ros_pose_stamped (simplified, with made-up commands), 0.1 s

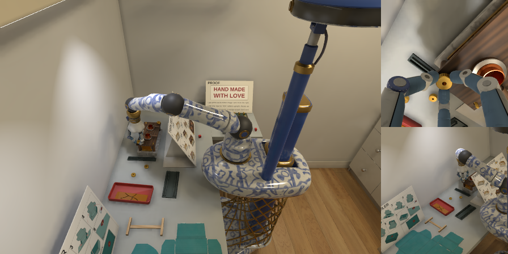R 591 -165 101, 0 1 -100, -98 -17 0, 19, tips 0 -18 146, 15 9 146, -16 8 146. Base. Camera 308 827 993, -1 -78 -62, -100 1 1
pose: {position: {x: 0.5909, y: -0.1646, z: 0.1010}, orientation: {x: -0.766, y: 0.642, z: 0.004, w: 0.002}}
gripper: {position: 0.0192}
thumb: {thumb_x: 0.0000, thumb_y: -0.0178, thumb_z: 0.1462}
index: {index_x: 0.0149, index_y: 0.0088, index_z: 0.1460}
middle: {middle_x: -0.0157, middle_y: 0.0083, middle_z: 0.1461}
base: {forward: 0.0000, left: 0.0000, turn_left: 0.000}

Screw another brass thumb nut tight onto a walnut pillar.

pose: {position: {x: 0.5914, y: -0.1653, z: 0.1001}, orientation: {x: -0.749, y: 0.662, z: 0.004, w: 0.001}}
gripper: {position: 0.0047}
thumb: {thumb_x: 0.0000, thumb_y: -0.0099, thumb_z: 0.1430}
index: {index_x: 0.0052, index_y: 0.0026, index_z: 0.1412}
middle: {middle_x: -0.0060, middle_y: 0.0017, middle_z: 0.1411}
base: {forward: -0.0001, left: 0.0000, turn_left: 0.000}
